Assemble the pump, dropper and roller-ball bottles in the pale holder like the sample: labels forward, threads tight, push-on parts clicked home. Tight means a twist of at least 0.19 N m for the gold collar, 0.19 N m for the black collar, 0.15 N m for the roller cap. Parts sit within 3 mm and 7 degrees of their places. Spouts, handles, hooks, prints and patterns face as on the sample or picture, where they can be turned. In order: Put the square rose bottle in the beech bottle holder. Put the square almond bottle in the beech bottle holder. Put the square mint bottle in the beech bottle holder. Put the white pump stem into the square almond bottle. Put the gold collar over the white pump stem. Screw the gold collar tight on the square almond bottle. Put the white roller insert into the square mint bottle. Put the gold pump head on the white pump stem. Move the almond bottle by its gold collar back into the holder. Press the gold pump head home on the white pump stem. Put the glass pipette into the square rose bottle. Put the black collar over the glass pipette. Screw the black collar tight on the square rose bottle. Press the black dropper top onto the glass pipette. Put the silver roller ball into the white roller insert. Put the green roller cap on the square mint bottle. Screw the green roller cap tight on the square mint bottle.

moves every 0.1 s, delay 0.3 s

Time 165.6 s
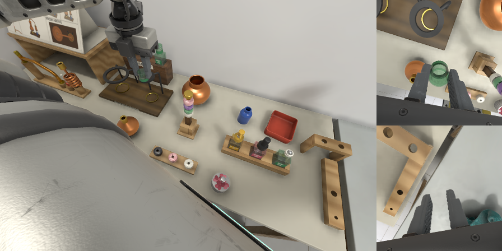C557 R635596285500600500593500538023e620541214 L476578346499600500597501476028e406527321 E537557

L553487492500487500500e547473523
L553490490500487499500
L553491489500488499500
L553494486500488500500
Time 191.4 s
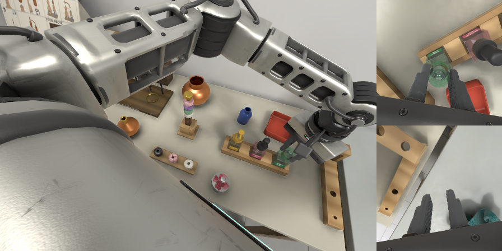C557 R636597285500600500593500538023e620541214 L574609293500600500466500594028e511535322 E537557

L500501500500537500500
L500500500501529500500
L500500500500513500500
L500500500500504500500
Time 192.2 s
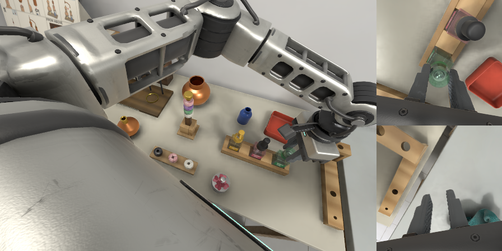C557 R636597285500600500593500538023e620541214 L574609293500600500513500599028e511535322 E537557

L500500500500484500500
L500500500500466500500
L500500500500456500500e502496499
L500500500500454500500
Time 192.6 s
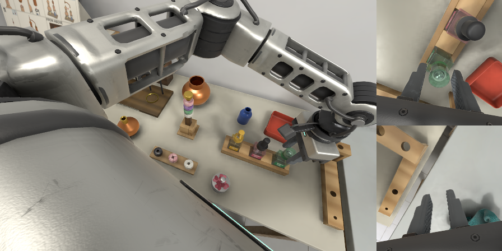C557 R636597285500600500593500538023e620541214 L574609293500600500497500600039e511535322 E537557

L500500500500454500500
L500500500500454500500
L500500500500453500500
L500500500500453500500
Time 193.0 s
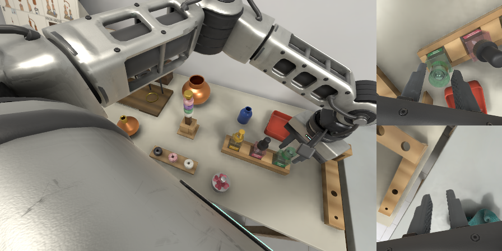C557 R635596285500600500593500538023e620541214 L574608293500600500441500581039e511533322 E537557

L500500500500454500500
L500500500500454500500
L500500500500453500500
L500500500500455500500
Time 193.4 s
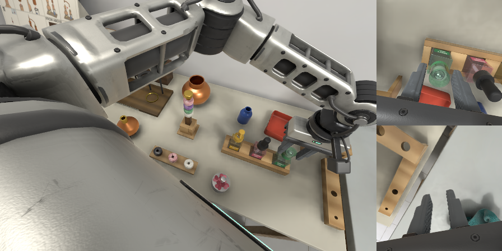C557 R636596285500600500593500538023e620541214 L574609293500600500403500524039e511533322 E537557

L500500500500469500500
hold
hold
L500500500500500500485
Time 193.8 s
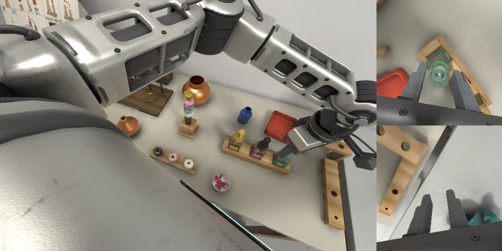C557 R636596285500600500593500538023e620541214 L574609293500600500407500462039e511533321 E537557

hold
hold
hold
L500500500500502500496
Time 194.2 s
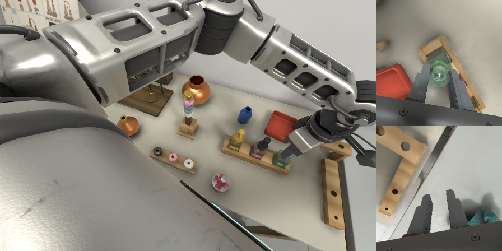C557 R636596285500600500593500538023e620541214 L574609293500600500408500462028e511533321 E537557

L500500500500516500500
L500500500500534500500
L500500500500545500500
L500500500500547500505
L500501500500547500500
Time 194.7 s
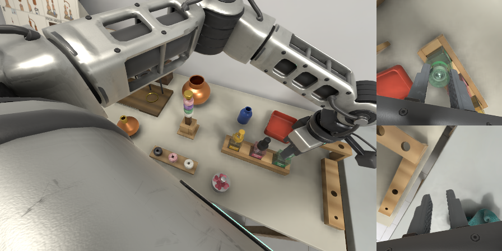C557 R636596285500600500593500538023e620541214 L574609293500600500403500477029e511533322 E537557

L500501500500547500500
L500501500500548500500
L500500500500548500500
L500500500500548500500
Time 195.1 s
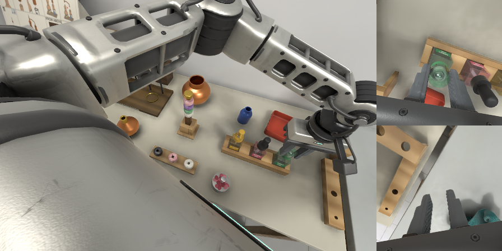C557 R636596285500600500593500538023e620541214 L574609293500600500410500544029e511534322 E537557

L500500500500548500500
L500501500500548500500
L500501500500546500500
L500500500500532500500
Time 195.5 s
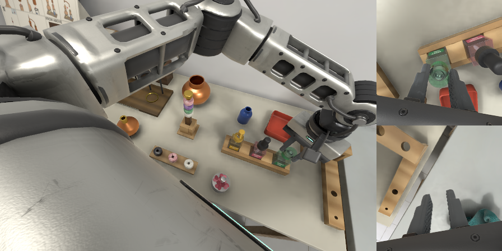C557 R635596285500600500593500538023e620541214 L574609293500600500460500592029e511534322 E537557

L500500500500514500500
hold
hold
L500500500500500500511
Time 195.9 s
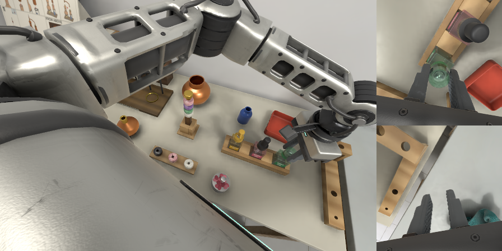C557 R636596285500600500593500538023e620541214 L574609293500600500513500599028e511535322 E537557

hold
hold
hold
L500500500500493500500
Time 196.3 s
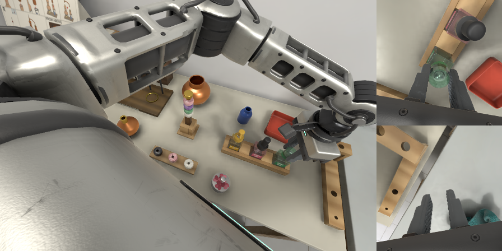C557 R636596285500600500593500538023e620541214 L574609293500600500513500599039e511535322 E537557

L500500500500475500500
L500500500500460500500e502497499
L500500500500455500500
L500500500500454500500
